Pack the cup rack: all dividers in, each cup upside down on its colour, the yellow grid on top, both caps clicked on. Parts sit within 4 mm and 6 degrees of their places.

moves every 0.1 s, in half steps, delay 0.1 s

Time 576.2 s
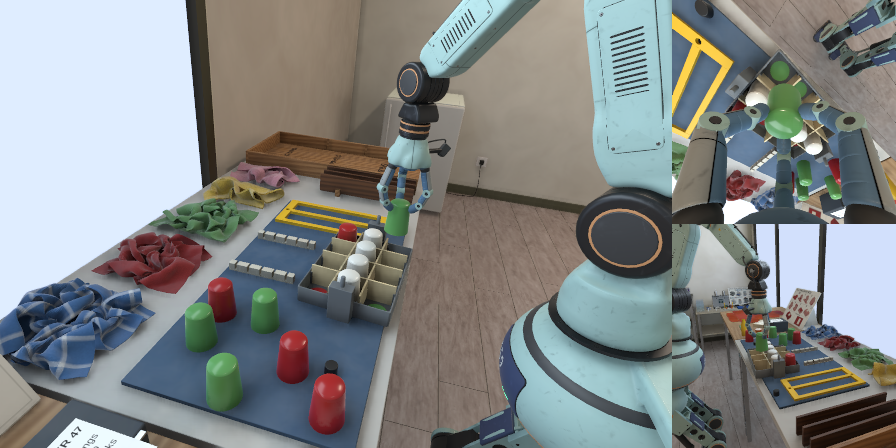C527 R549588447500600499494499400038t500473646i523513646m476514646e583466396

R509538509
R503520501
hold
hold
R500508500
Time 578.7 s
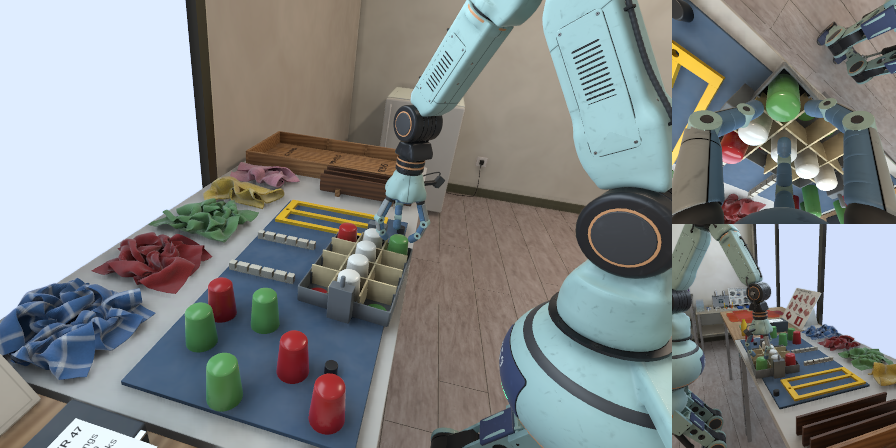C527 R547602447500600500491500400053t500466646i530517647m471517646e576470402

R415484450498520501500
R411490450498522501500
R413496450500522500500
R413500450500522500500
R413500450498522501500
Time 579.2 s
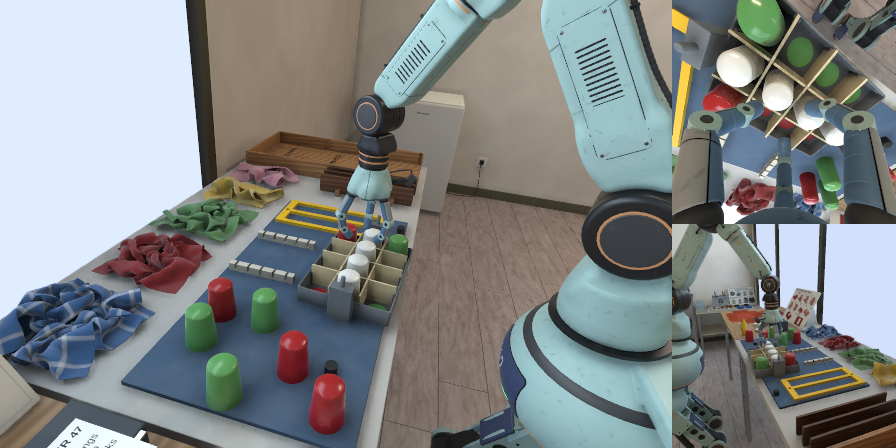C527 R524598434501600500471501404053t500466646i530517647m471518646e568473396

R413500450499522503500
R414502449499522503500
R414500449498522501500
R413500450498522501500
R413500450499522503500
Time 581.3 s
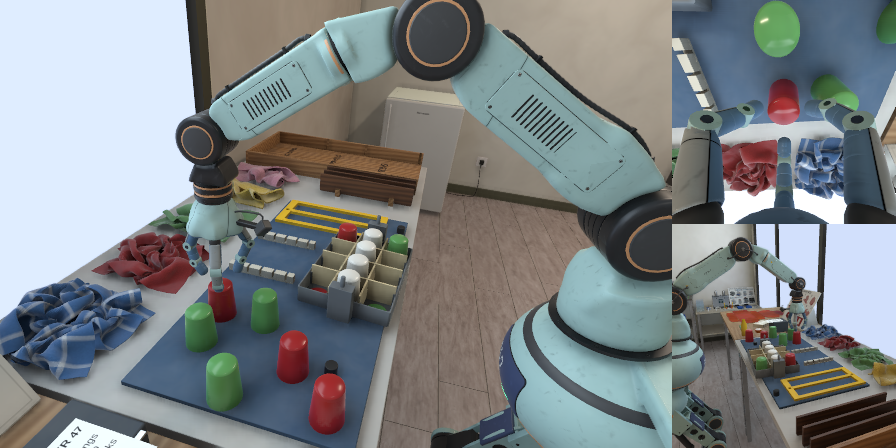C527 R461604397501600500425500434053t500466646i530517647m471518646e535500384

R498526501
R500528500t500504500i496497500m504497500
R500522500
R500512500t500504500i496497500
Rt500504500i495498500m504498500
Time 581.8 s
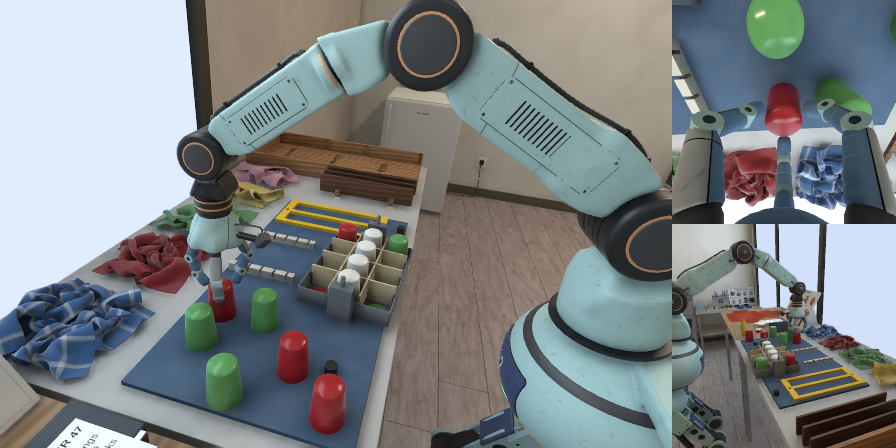C527 R460610397501600500425500434045t500469646i527515647m474515646e533503385

Rt500504500i496498500m504498500
Rt500502499i497498499m503498499
Rt500505498i493496497m507496497
R500494500t500508497i488493495m511493495
R500486500i489494495
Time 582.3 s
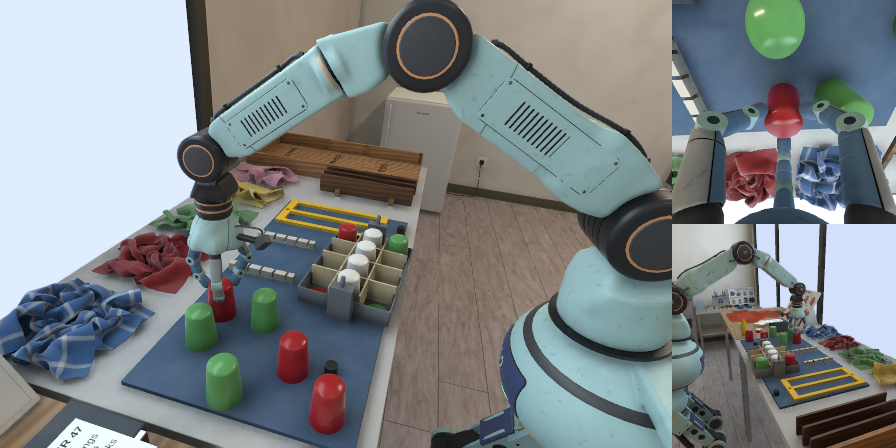C527 R460610397501600500425500434039t500472646i524513646m476514646e533503385

R504474503m510494496
R507460505t500508497
R520448517i490495496
R536440531
R554446547500502500500
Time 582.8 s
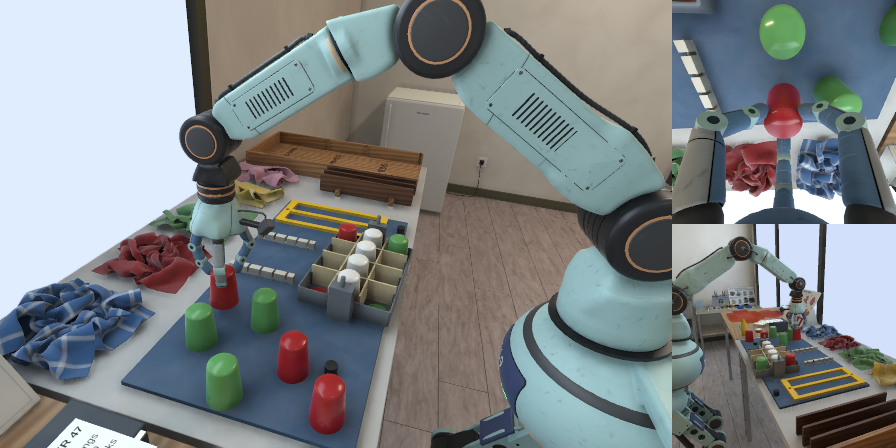C527 R463600400500600500425500434038t500472646i523513646m476513646e539494386

R566460557
R570476561
R573488562
R574494564
R575498566
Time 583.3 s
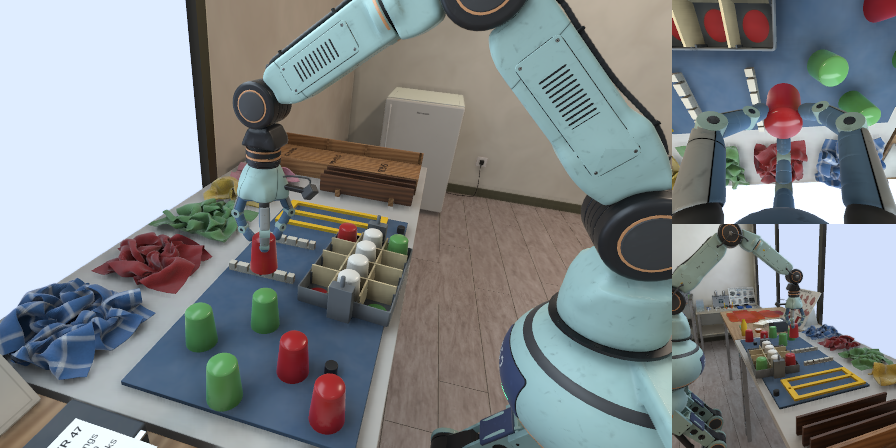C527 R482592416500600499425500434038t500472646i523513646m476513646e552482392

R575500566
R576500563
R576500563
R574502564
R570504561
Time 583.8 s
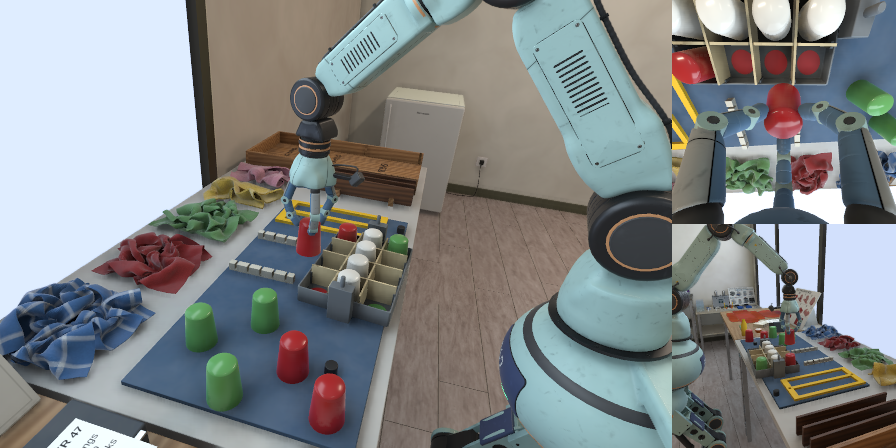C527 R503592434500600499425499434038t500472646i523513646m476513646e562477398

R563508556
R546510540
R528510524
R512506510
hold
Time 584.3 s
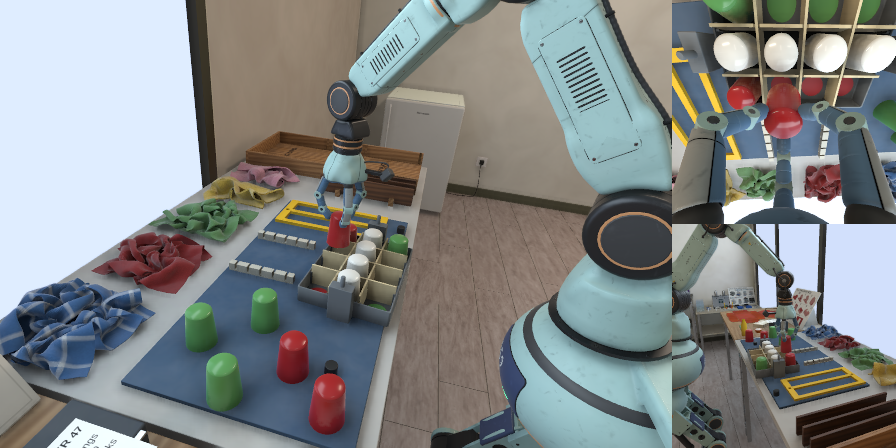C527 R516595445500600499425500434038t500472646i523513646m476513646e565476402

hold
R500508500
R500520500
R499536498i491494496
R499548498
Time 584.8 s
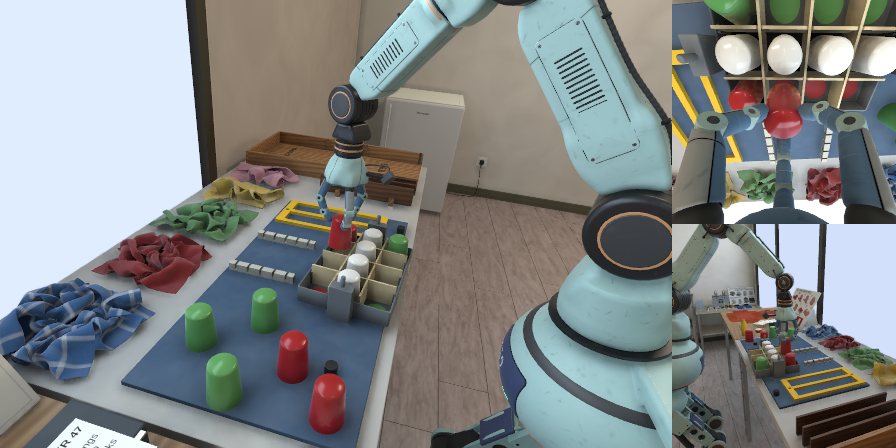C527 R516598445500600500425500434038t500472646i523513646m476513646e563478403

R500548500
R500542500
R500530500
R500518500t500506498i493495497m508496497
Rt500502499i497498499m503499499
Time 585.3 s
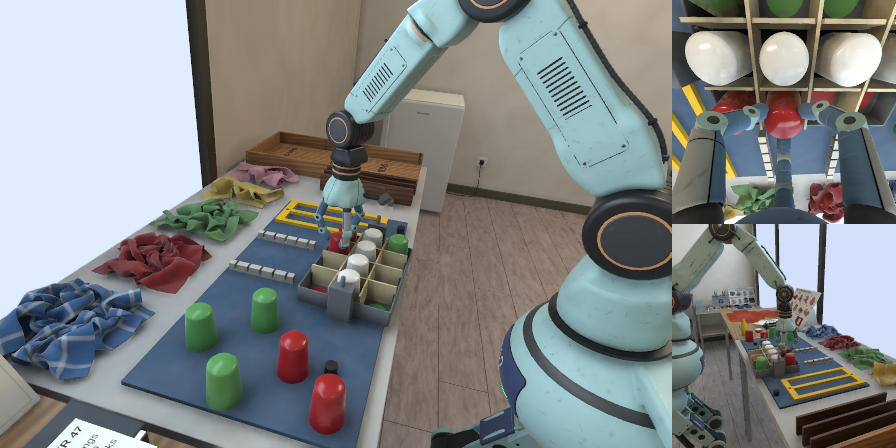C527 R516609445500600500425500434038t500472646i523513646m476513646e559483406

Rt500499500i501501500m499500500
Rt500497500i502502500m497501500
Rt500496500i503502500m496502500
hold
Ri503502500m497502500
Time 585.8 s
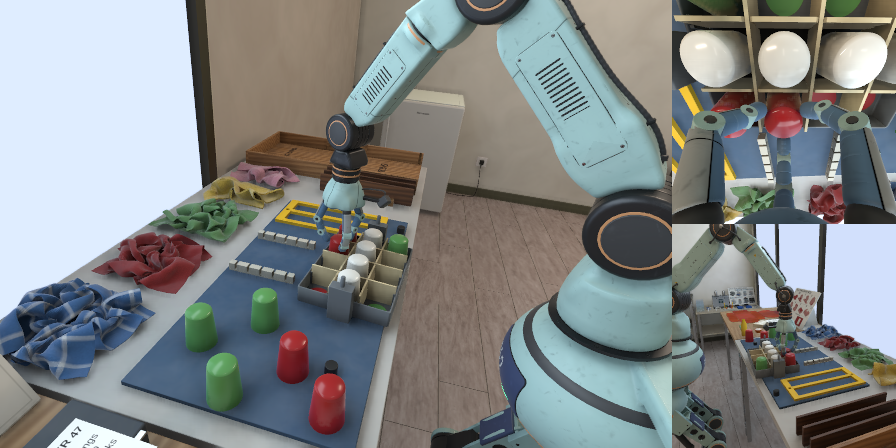C527 R516609445500600500425500434046t500468646i526515646m473515646e559483406

R500498500t500499500i503502500
R500488500t500499500
R499476498t500499501m499501501
R496464491500502500500
R487456478500506500500
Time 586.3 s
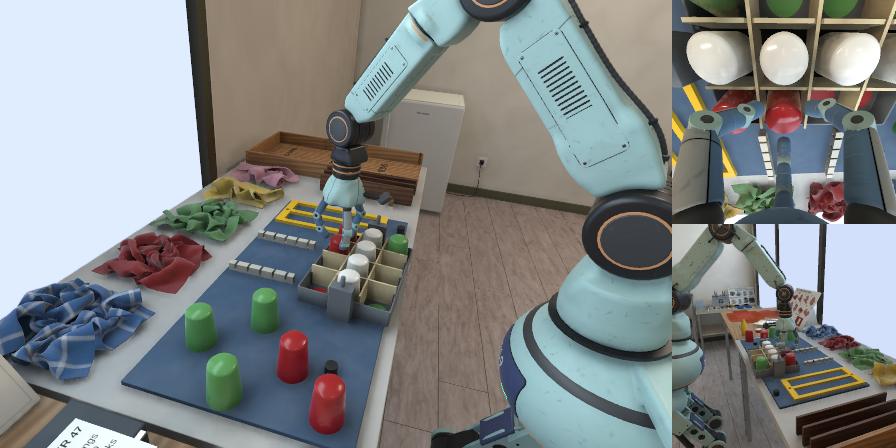C527 R516606444500600500424500435052t500466646i530517646m471517646e561480404

R469464451500516500500
R453474427500524500500
R444486414500528500500
R442496410500530500500
R442502410498530501500
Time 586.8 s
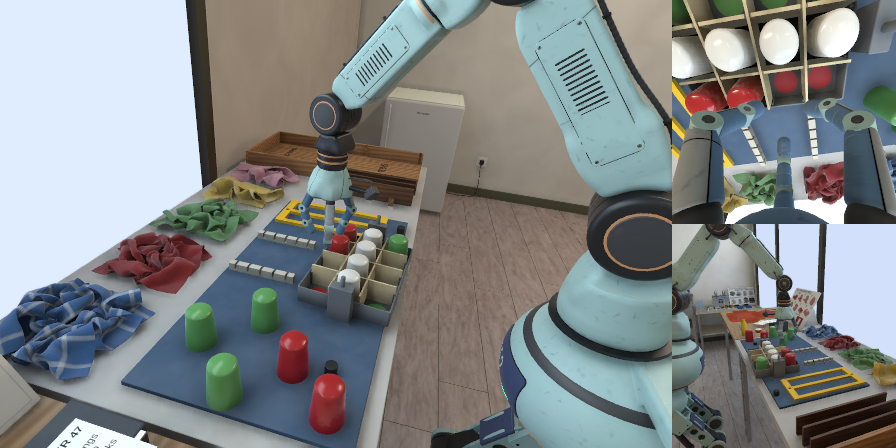C527 R505598427500600500413501451052t500466647i530517646m470517647e559477394

R442502410498530501500t500499500
R442502410498530501500
R442504410498530501500
R446510413498530501500
R449516420498526501500
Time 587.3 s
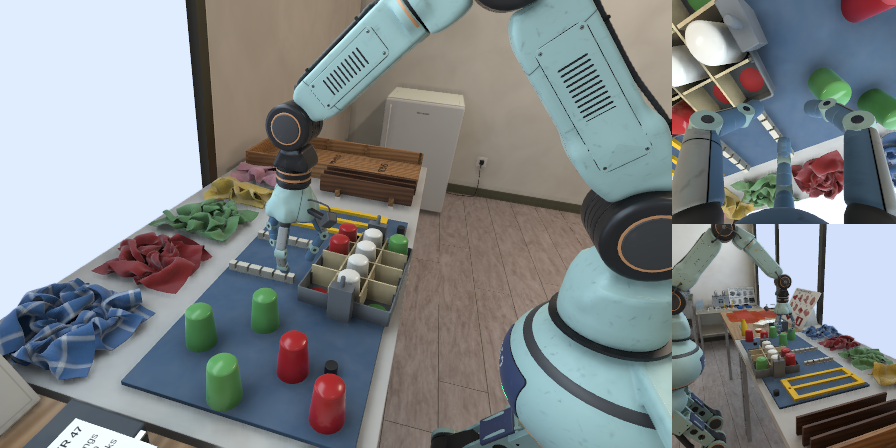C527 R489599402501600500403501477053t500465647i530517646m470517647e551481385

R464520444500518500500
R480520470500512500500
R492512488
hold
hold
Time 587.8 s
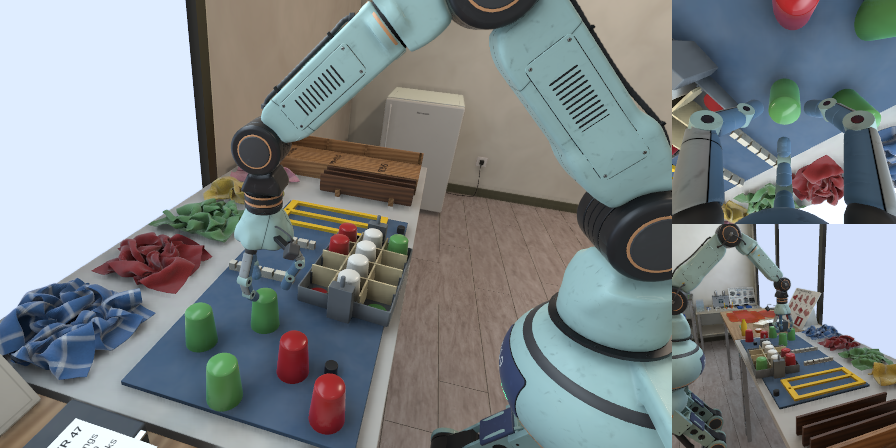C527 R482603392501600500401501490053t500465647i530517646m470517647e547485381

hold
hold
R500512500
R500522500
R500528500
R500528500t500506500i496498501m505497500
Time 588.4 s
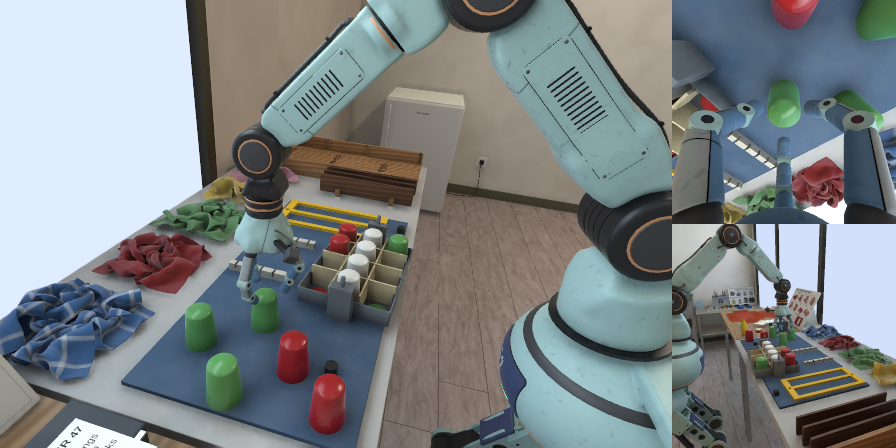C527 R482606392501600500401501490053t500465647i530517646m470517647e545486382

R500522500
R500512500t500506500i496498500m505497500
Rt500502500m502499500
Rt500504499i494497498m505497498
Rt500508497i490495496m509494496
